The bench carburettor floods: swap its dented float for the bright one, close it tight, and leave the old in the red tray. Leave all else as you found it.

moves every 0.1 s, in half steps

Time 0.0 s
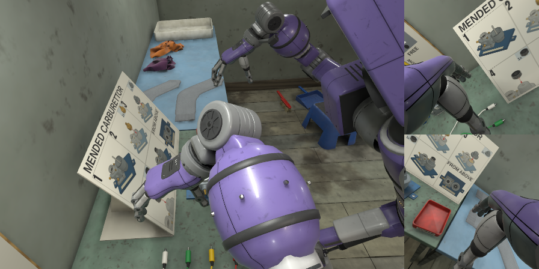C540 R521609445500600500400500497096t515488623i521606624m504606625r487607622e599608465 L481605323500600500600500503096t515512623i521394624m504394625r487393622e533581257

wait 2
R500502500 L500502500
Re504496499 Le502496498
Re509492497 Le502492498
Re509490497 Le505488497
Re511490498 Le505488497
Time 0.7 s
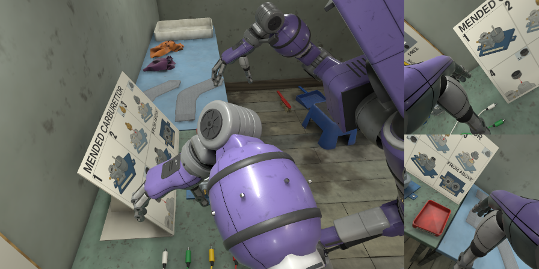C540 R521609445500600500400500497096t515488623i521606624m504606625r487607622e600607465 L481605323500600500600500503096t515512623i521394624m504394625r487393622e533580256

Re511490496 Le505486497
Re513486496 Le507484497
Re513484494 L500502500e507484497
Re515484495 Le507482497
Re515482495 Le507480497
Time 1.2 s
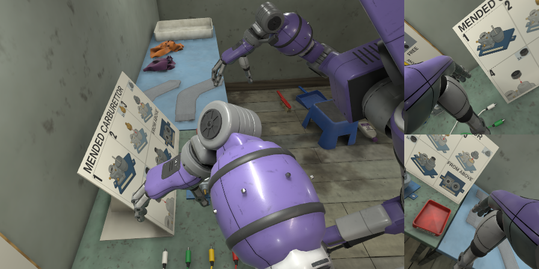C540 R521608445500600500400500498096t515488623i521606624m504606625r487607622e603603464 L481606323500600500600500503096t515512623i521394624m504394625r487393622e535575255

Re515484495 Le507482497
R500502500e514484492 Le507480497
Re516482493 Le507480497
Re516480493 Le507478497
Re514480492 Le506480499
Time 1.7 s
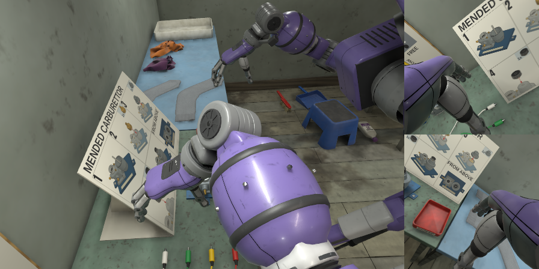C540 R521609445500600500400500498096t515488623i521606624m504606625r487607622e607598462 L481606323500600500600500503096t515512623i521394624m504394625r487393622e536570255

Re514478492 Le506476499
R500500500e514478492 Le506478499
Re514478492 Le508478499
Re514476492 Le508474499
Re514476492 Le508476501
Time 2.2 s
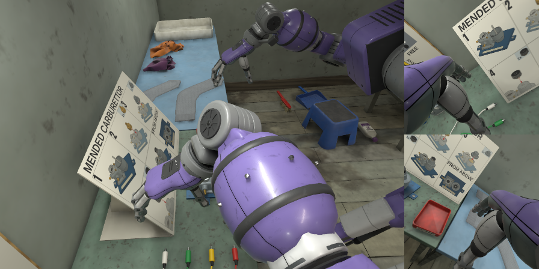C540 R521609445500600500400500497096t515488623i521606624m504606625r487607622e611592460 L481606323500600500600500503096t515512623i521394624m504394625r487393622e538564255

Re514474492 Le508474501
R500500500e514474492 Le508474501
Re512476492 L500498500e508476501
R500498500e507482493 Le508482503
Re505488495
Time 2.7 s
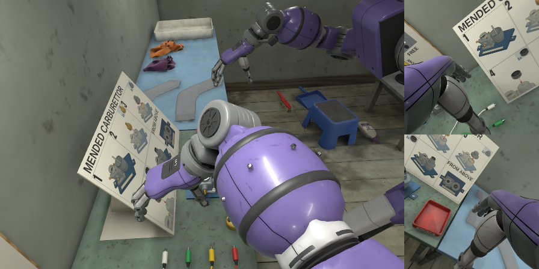C540 R521609445500600500400500497096t515488623i521606624m504606625r487607622e614586459 L481606323500600500600500503096t515512623i521394624m504394625r487393622e540558255

L500498500
R500498500
hold
R500496500
hold
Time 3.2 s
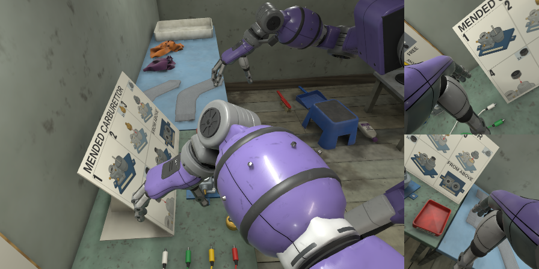C540 R521609445500600500400500497096t515488623i521606624m504606625r487607622e614586458 L481606323500600500600500503096t515512623i521394624m504394625r487393622e540557256

hold
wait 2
Ri501500500r500492501
Ri502500500m501500500r500462496
Rm502500500r502438471
Ri502500500m502500500r502448450
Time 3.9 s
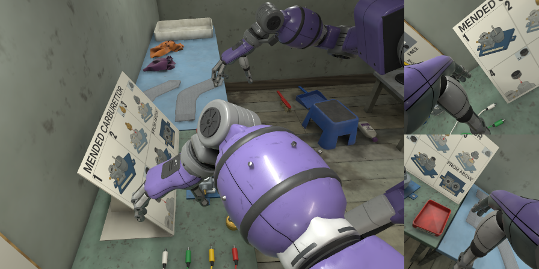C540 R521609445500600500400500497096t515488623i523605624m505606625r488552605e614586458 L481605323500600500600500503096t515512623i521394624m504394625r487393622e540557255

Rr503474455
Rr501496474
Rr500500491
Rr500501496
R497500491500506500500t500505501i500491501m500494500 L501500496
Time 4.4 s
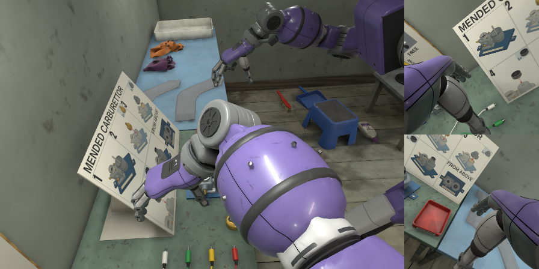C540 R521609445500600500400500498096t515488623i524605625m506606625r490540567e614586458 L481605323500600500600500503096t515512623i521394624m504394625r487393622e540557255

R490502478500516500500t500511501i500486501m500489500 L502500488
R481506458500526500500t500511501i500487500m500488500 L504500476
R471508436500532500500t500513500i500489500m500488500 L508500467
R465510423500532500500t500512500i500488500m500488500 L509500459e522492465
R465510423500530500500t500513500i500489500m500488500e423468509 L510500455
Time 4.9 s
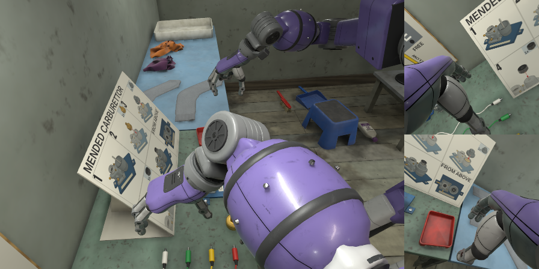C540 R515610431501600501402501522063t515507624i524583625m506586625r490540566e605579461 L483605315500600500600500503096t515512623i521394624m504394625r487393622e544557250

R468510429500528502500t500511500i500495500m500489500e418520481 L508500453
R465514423498530502500t500504500i500497500m500495500e405570453 L511502447
R459514409498532500500t500503500m500497500 L513498439
R456516403500534500500i500497500r500500499 L514498433
R456516405502534500500t500501500i500499500 L514500433
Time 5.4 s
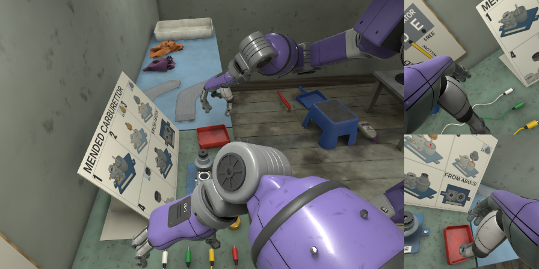C540 R505614409500600500413500549048t515515624i524577625m506578625r490540566e580593448 L486605300500600500600500503096t515512623i521394624m504394625r487393622e553556239

R459518409500534500500t500502500i500498500m500498500 L513500437
R461518412500532500500t500501500i500501500m500499500e413518418 L513500439
R462524414500530500500r500500501e410462456 L512500441
R462532418500532500500m500501500e405426473 L512500441
R472540440500534500500e425436475 L512500445
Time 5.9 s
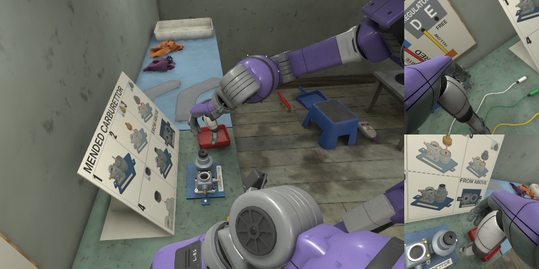C540 R495621387500600500431500572047t515516624i524578625m506578625r490540566e556592430 L490605285500600500600500503096t515512623i521394624m504394625r487393622e564556229

R484544465500532500500e454470472 L510500453
R494540487500524500500e481496478 L508500467
R499532496498516500500e496506487 L504498478
R500520500 L502498488
R500510500500502500500
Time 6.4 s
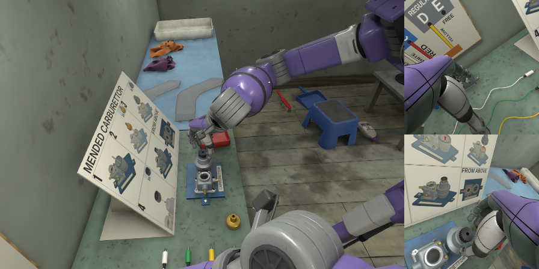C540 R494629384500600500443500582047t515516624i524578625m506578625r490540566e550589425 L491605278500600500600500503096t515512623i521394624m504394625r487393622e570555225

hold
hold
R500506498t500504500i500496500m500496500
R501514496t500505500i500495500m500495500
R501512496t500505500i500495500m500495500
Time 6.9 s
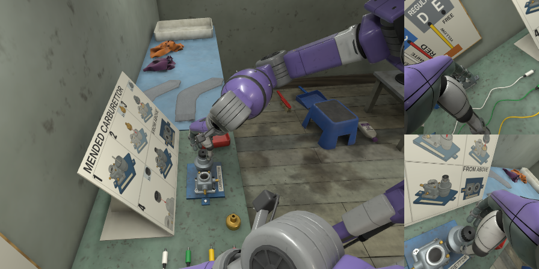C540 R494631383500600500444500583039t515520624i524574625m506574625r490540566e550590425 L491605278500600500600500503096t515512623i521394624m504394625r487393622e570555225

Rt500504500i500495500m500495500
Rt500504500i500495500m500495500
Rt500504500i500495500m500495500
Rt500504500i500495500m500495500
Rt500504500i500495500m500495500
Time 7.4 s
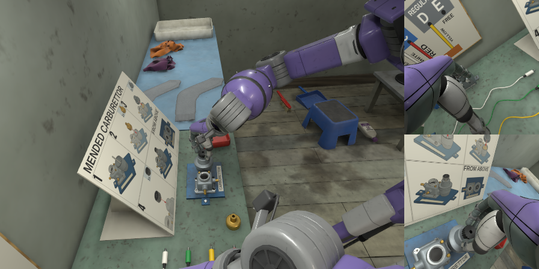C540 R494631383500600500444500583026t515526625i524566625m506566625r490540566e550590425 L491605278500600500600500503096t515512623i521394624m504394625r487393622e570555225

Rt500505500i500495500m500495500
Rt500505500i500494500m500495500
Rt500504499i499498499m500498499r500500499
Rt500511497i499495498m500495497r500500497
Rt501517494i498492497m500492496
Rt501518494i499491497m500491496r500500497
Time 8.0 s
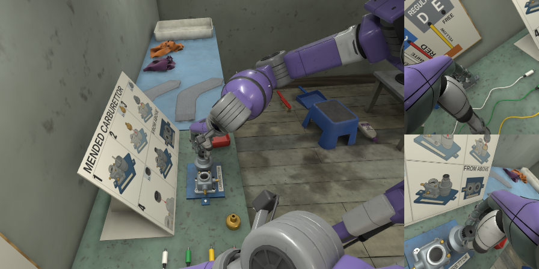C540 R494631383500600500443500583020t516529624i524564625m506564625r490540564e550590425 L491605278500600500600500503096t515512623i521394624m504394625r487393622e570555225

Rt501518494i498490497m500490496r500500497
R500500500500496500500t501518495r500500497
R500500500500476500500r500500497
R500500500500450500500r500501497
R500500500498420500500 L500500500
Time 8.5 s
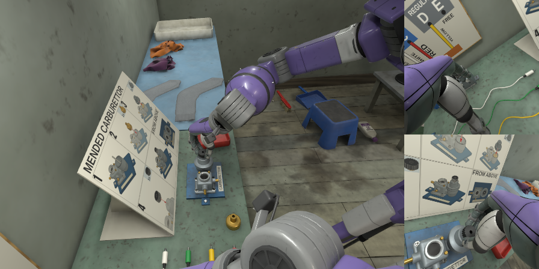C540 R494631383500600501425500566020t515529624i523563625m506564625r490541559e552589429 L491605278500600500600500503096t515512623i521394624m504394625r487393622e570555225

R500500500498400500500i499490497r500501497e544460583
R500500500498392500500
R500500500500388500500
R500500500498392500500m499491497r500501499
R502500500498392500500e531450544
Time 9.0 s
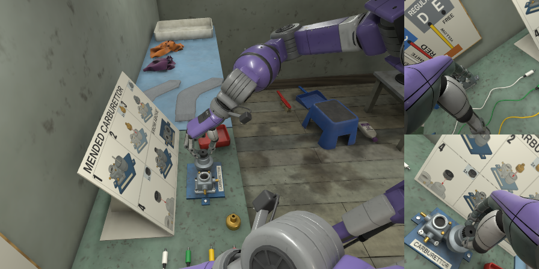C540 R494631383501600501403501477020t516528624i524563625m506563625r490542556e563578447 L491605278500600500600500503096t515512623i521394624m504394625r487393622e570555225

R502500500498402500500e511442530
R500500500498412500500e493438517
R500500502498418500500e483452503
R500500502498422500500
R498500502498422500500
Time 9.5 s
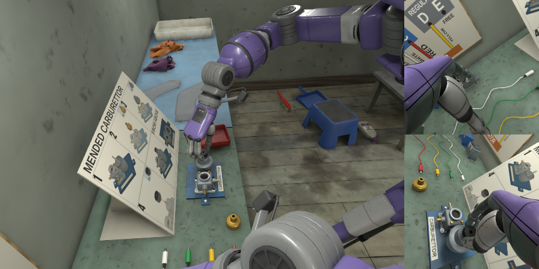C540 R494631383500600501445501416020t516529624i524563625m505563625r490543556e562567450 L491605278500600500600500503096t515512623i521394624m504394625r487393622e570555225

R498500500498416500500
R498500500500406500500
R500500500500396500500
R500500500500390500500e430508427
R498500500500388498500
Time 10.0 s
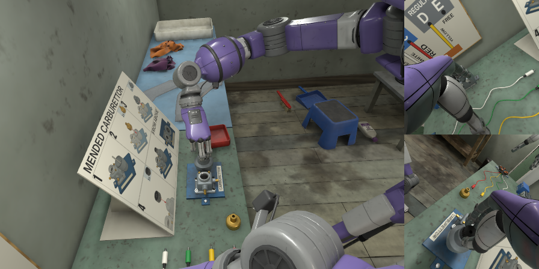C540 R494631383499600499529500404020t516529624i524563625m505563625r490543556e550570439 L491605278500600500600500503096t515512623i521394624m504394625r487393622e570555225

R498500500502386498500
R500500498502386500500e431484398
R500500500502386500500
R500498500504386501500
R500498498504388499500t499518494
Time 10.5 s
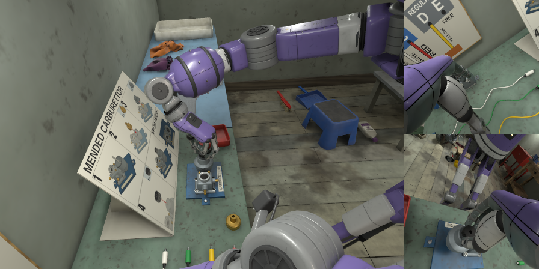C540 R494631383499600499596500473020t517529624i524563625m505563625r490543556e535568415 L491605278500600500600500503096t515512623i521394624m504394625r487393622e570555225

R500500498504392499500e477484437
R500498500502408500500
R500498500502430500500
R500498500502462500500e492488488
hold
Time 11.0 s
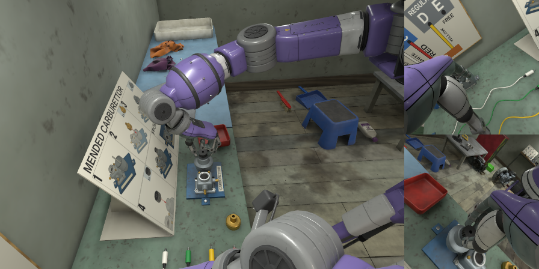C540 R494630383500600499594500533020t516529624i524563625m505563625r490543556e532565406 L491605278500600500600500503096t515512623i521394624m504394625r487393622e570555225

R500500498502498500500
hold
Rt499512497i499494499m500494498
R500498500500504500500t500503500i500499500m500499500
R500500500500514500500t500499500i500501500m500501500
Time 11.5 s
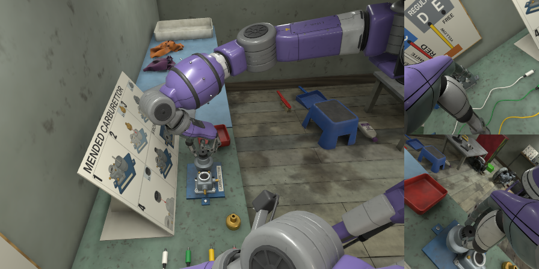C540 R494630383500600500595500531022t516527625i524564626m505564626r490543556e532564405 L491605278500600500600500503096t515512623i521394624m504394625r487393622e570555225

R500500500500534500500t500499500i500501500m500501500
R500500500500556500500t500498499i500502499m500502499
R500500500500582500500t500498500i500502500m500502500
R500500500500600500500t500495500i500506500m500506500r500499502e517510552
R500500502500610500500r500499505
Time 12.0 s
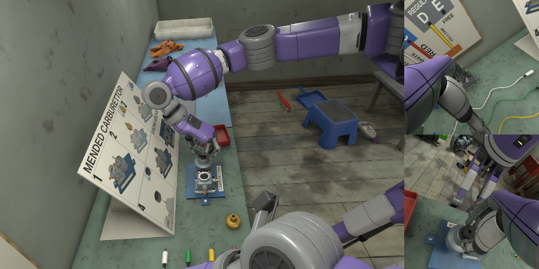C540 R494630383500600501594500466031t516523624i524569626m506569626r490542557e534566411 L491606278500600500600500503096t515512623i521394624m504394625r487393622e570555225

R500500502500612500500t499498500i499504500r500497506
R500500502498612500500m501501500r500498506e552506599
R502500500498610500500r500499505
R502500502498612502500
R502500500500610502500e571494590
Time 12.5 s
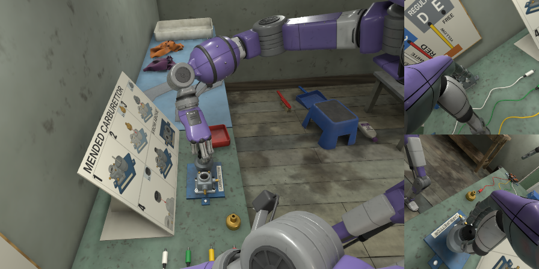C540 R494631383500600501523501403034t515522624i523572626m506571626r490540565e547568435 L491606278500600500600500503096t515512623i521394624m504394625r487393622e570555225

R500498502498612502500
R500498500498606502500r500500501
R502502500498592502500
R502500498500584502500e533474532
R502500498500576502500
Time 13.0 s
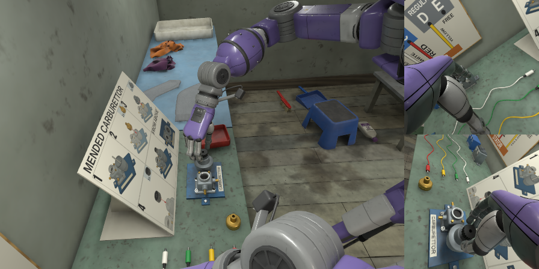C540 R494631384500600501442501419034t515522624i523572626m506571626r490540566e560564450 L491605278500600500600500503096t515512623i521394624m504394625r487393622e570555225

R503498496498576502500
R502500498498578500500
R500500498500580500500
R498500500500590502500
R498500500500600502500
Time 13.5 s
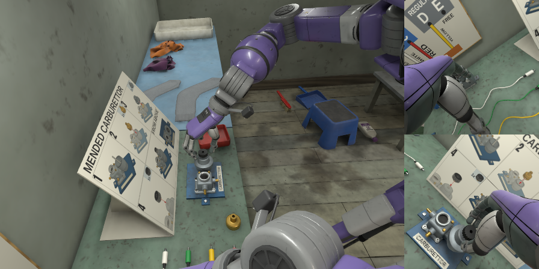C540 R494631383500600500402500480034t515522624i523572626m506571626r490540566e561566450 L491605278500600500600500503096t515512623i521394624m504394625r487393622e570555225

R498500500500606502500
R498500500502610500500
R498500498502612500500e440536426
R500500498502606498500
R502500500502588498500
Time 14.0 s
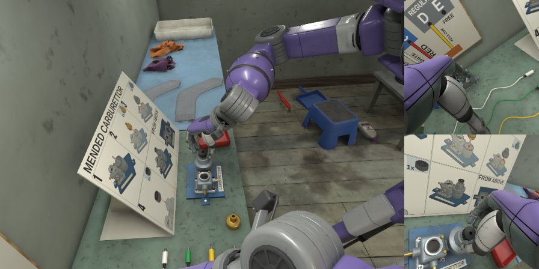C540 R494630383500600499426500568034t515522624i523572626m506571626r490540566e549576435 L491605278500600500600500503096t515512623i521394624m504394625r487393622e570555225

R504502501502566498500
R502502500502536498500
hold
R500502500500502498500
hold
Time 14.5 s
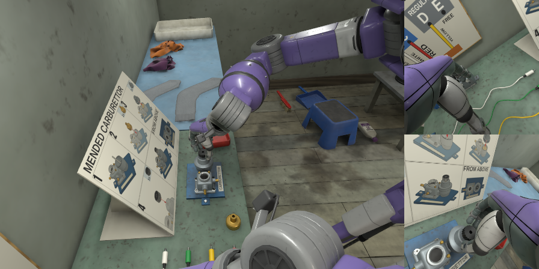C540 R494630383500600500444500583034t515522624i523572626m506571626r490540566e546579428 L491605278500600500600500503096t515512623i521394624m504394625r487393622e570555225

hold
Rt500504500i500495500m500495500
Rt500505500i500494500m500494500
Rt500505500i500494500m500494500
Rt500504500i500494500m500494500
Rt500502500i500494500m500499500
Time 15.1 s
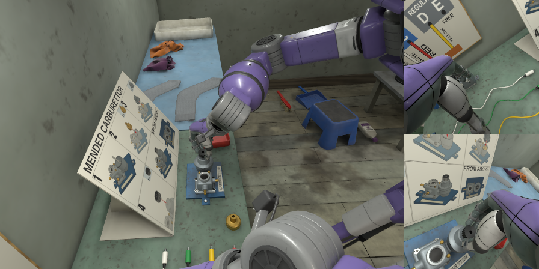C540 R494631383500600500444500583023t515527625i524565626m507565626r490540566e546579428 L491605278500600500600500503096t515512623i521394624m504394625r487393622e570555225

Ri500498500m500498499
Rt501507498i500497499m500496498r500500499
Rt501511497i499496498m499494497r500500497
R500500500500492500500i499495498
R500500500500472500500t501511497i499494498m500493498r500500497e508486524
R500500500500446500500r500500497
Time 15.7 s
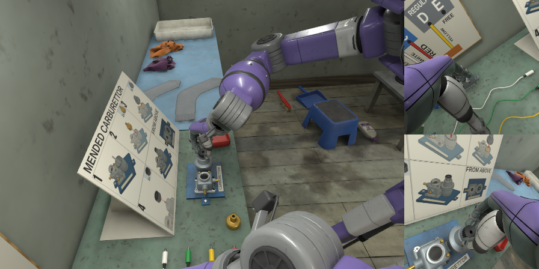C540 R494631383500600500437500577021t516528624i524564625m506564625r490540563e547578430 L491606278500600500600500503096t515512623i521394624m504394625r487393622e570555225

R500500500500418500500t500511497r500500497
R500500500500398500500r500500497e552464574
R500500500498388500500t500512497r500501497
R500500500498388500500t500514496i499493498m499493497r500501497
R502500500498392500500t500515496i499492498m499492497
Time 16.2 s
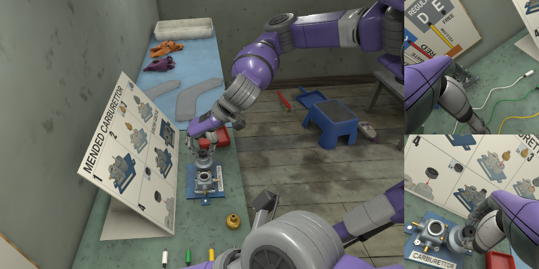C540 R494631383501600501400501502021t516528624i524563625m506564626r490541558e558570446 L491605278500600500600500503096t515512623i521394624m504394625r487393622e570555225

R502500500498394500500r500501498e530458536
R502500500498408500500e509448520
R500500500498424500500r500501499e491446505
R500500500498430500500e486454498
R500500502498432500500
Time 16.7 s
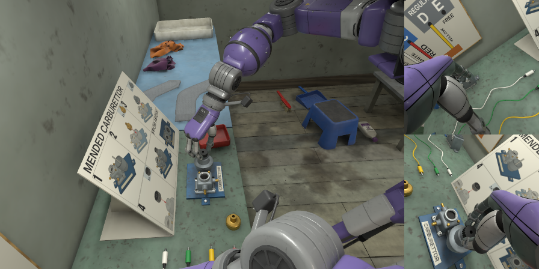C540 R494631383500600501428501431020t515528624i524563625m506564626r490542556e560558451 L491605278500600500600500503096t515512623i521394624m504394625r487393622e570555225

R500500502498432500500
R500500502500432500500e479510482
R498500502500422500500
R498500500500406500500
R500500500500396500500e440524439
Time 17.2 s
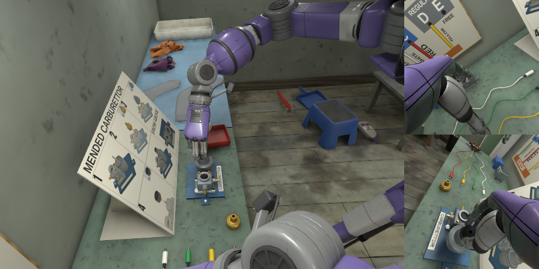C540 R494631383500600500488500401020t516528624i524563626m506563626r490542556e554561445 L491605278500600500600500503096t515512623i521394624m504394625r487393622e570555225

R500500500500390498500
R500500500500386498500
R500500500502388500500e432506403
R500500500502386500500t498514496r500501500
R500500500502386500500
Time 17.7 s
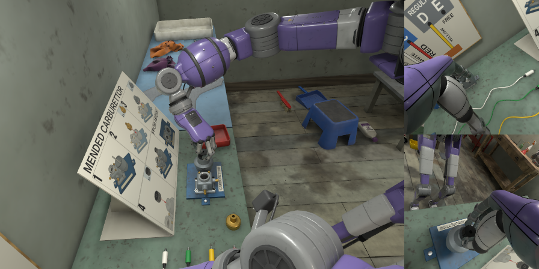C540 R494631383499600499576500434020t516528624i524563626m506563626r490542556e538564423 L491606278500600500600500503096t515512623i521394624m504394625r487393622e570555225

R500500498502386498500e460492404
R500500498504386501500
R498500498504396501500
R500500498504414501500
R500500498504442501500
